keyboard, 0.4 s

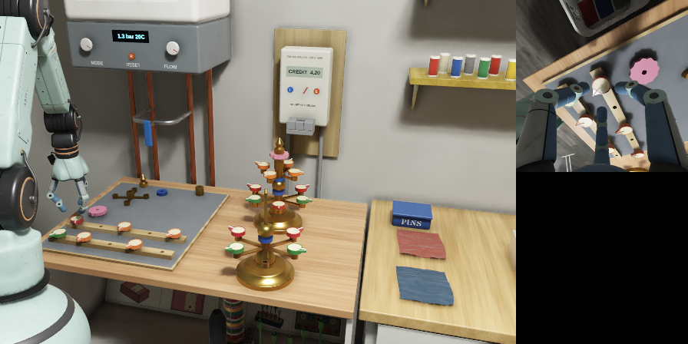R -507 600 1227, 0 100 0, 94 0 34, 44, tips 0 -30 146, 26 15 146, -26 15 147. Base. Camera 676, 0 38 93, 100 0 0

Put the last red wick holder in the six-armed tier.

> f20
